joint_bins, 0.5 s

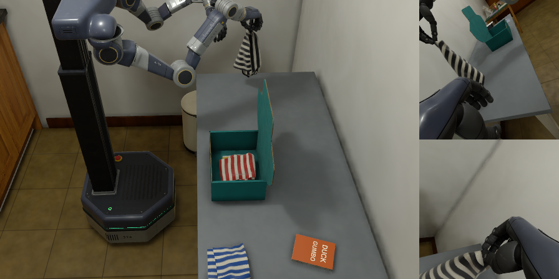R joints -9 64 -16 71 31 -78 -10, 632 70 1138, 23 22 -95, 68 66 32, 0, tips 16 44 122, 21 56 125, 4 54 124, -12 51 122, -28 53 109. L joints 57 48 -44 79 82 -99 -66, 488 285 972, 5 -17 -98, -32 93 -18, 41, tips 14 -18 124, 21 -75 125, 4 -75 125, -13 -76 122, -28 -78 109. Torso joints 610. Base. Camera 399 -1558 2044, 3 72 -69, 100 -4 0

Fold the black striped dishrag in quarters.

128 128 128 128 128 128 128 0 128 128 128 128 128 128 128 128 128 128 128 128 128 128 128 128 128 128 128 128 128 128 110 128 128 128 128 128 128 128 128 128 128 128 128 128 128 128 128 128 128 128
